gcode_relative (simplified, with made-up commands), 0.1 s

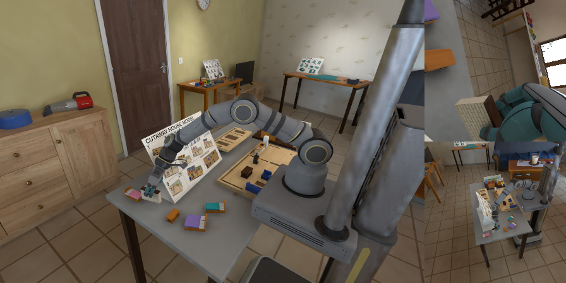R 548 307 65, 37 12 -92, -32 95 0, 9, tips 13 29 104, 20 51 105, 5 50 105. Base. Camera -20 712 637, 50 -73 -46, -82 -58 2

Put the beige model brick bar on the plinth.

G91 G1 X0.8 Y-0.7 Z8.0 A0.0 B0.0 C0.0 S0.0
